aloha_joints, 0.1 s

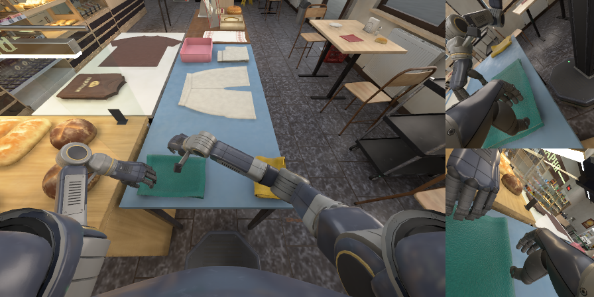R joints -5 44 -61 79 27 -53 9, 473 196 59, 18 15 -97, 51 83 22, 39, tips 15 20 124, 21 74 125, 4 74 125, -12 75 122, -27 77 110. L joints 90 36 -68 99 75 -110 -84, 330 316 46, 0 0 -100, -8 100 0, 39, tips 15 -20 124, 21 -74 125, 4 -75 125, -12 -75 122, -28 -77 110. Torso joints 604. Base. Head 0 54. Camera 106 2 615, 58 0 -81, 0 -100 0
[1.570, 0.630, -1.193, 1.725, 1.310, -1.927, -1.464, 0.41, 0.015, -0.020, 0.124, 0.021, -0.074, 0.125, 0.004, -0.075, 0.125, -0.012, -0.075, 0.122, -0.028, -0.077, 0.110, -0.085, 0.772, -1.064, 1.383, 0.475, -0.918, 0.158, 0.41, 0.015, 0.020, 0.124, 0.021, 0.074, 0.125, 0.004, 0.074, 0.125, -0.012, 0.075, 0.122, -0.027, 0.077, 0.110, 0.604, 0.000, 0.000, 0.000, 0.001, 0.948]

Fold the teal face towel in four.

[1.570, 0.630, -1.192, 1.727, 1.311, -1.927, -1.463, 0.41, 0.015, -0.020, 0.125, 0.021, -0.074, 0.125, 0.004, -0.074, 0.125, -0.013, -0.075, 0.122, -0.028, -0.077, 0.110, -0.174, 0.880, -1.030, 1.313, 0.553, -0.989, 0.097, 0.41, 0.015, 0.020, 0.124, 0.021, 0.075, 0.125, 0.004, 0.074, 0.125, -0.012, 0.075, 0.122, -0.027, 0.077, 0.110, 0.603, 0.000, 0.000, 0.000, 0.001, 0.948]
